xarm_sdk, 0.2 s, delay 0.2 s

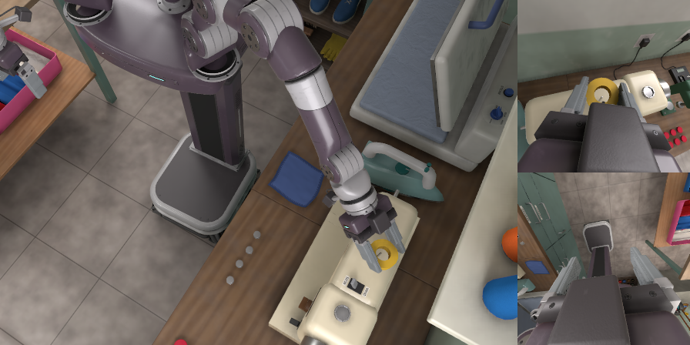R 354 -128 1297, 0 0 -100, 0 -100 0, 94. L 330 738 1230, 34 69 -64, 90 -44 1, 55. Camera 647 612 2099, -38 -19 -91, -46 89 0
right.set_servo_cartesian([354.0, -128.2, 1297.3, 180.0, 0.0, 0.0])
right.set_gripper_position(850)
left.set_servo_cartesian([329.8, 738.5, 1230.4, 179.5, -50.5, 64.5])
left.set_gripper_position(495)

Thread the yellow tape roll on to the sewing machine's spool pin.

right.set_servo_cartesian([354.1, -128.1, 1297.3, 180.0, 0.1, 0.0])
left.set_servo_cartesian([330.5, 738.8, 1188.9, 179.6, -50.4, 64.4])
left.set_gripper_position(426)
